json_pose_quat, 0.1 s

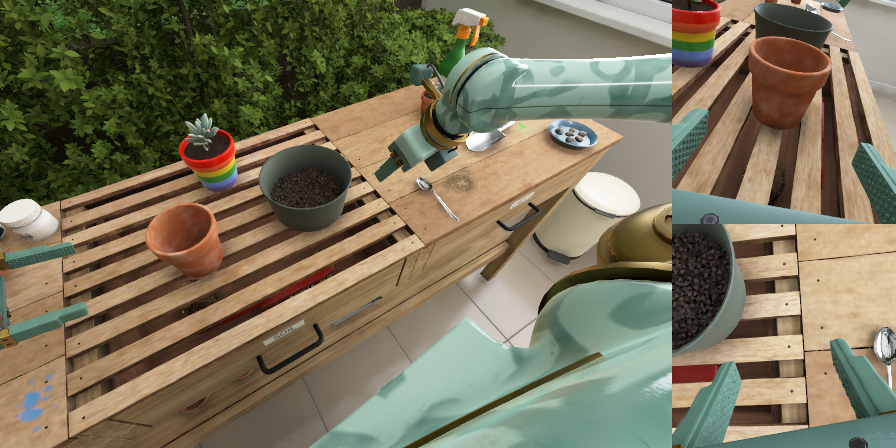R 431 -374 131, 49 3 -87, 6 -100 0, 69. L 546 157 101, 0 -96 -29, -100 0 -1, 110. Camera 155 -43 499, 50 -35 -79, -58 -82 0
{"right": {"position": [0.431, -0.374, 0.131], "rotation": [0.006, -0.968, -0.030, -0.251], "gripper": 0.069}, "left": {"position": [0.546, 0.157, 0.101], "rotation": [0.419, 0.564, -0.570, 0.425], "gripper": 0.110}}

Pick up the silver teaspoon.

{"right": {"position": [0.391, -0.410, 0.113], "rotation": [-0.003, -0.968, 0.004, -0.251], "gripper": 0.062}}
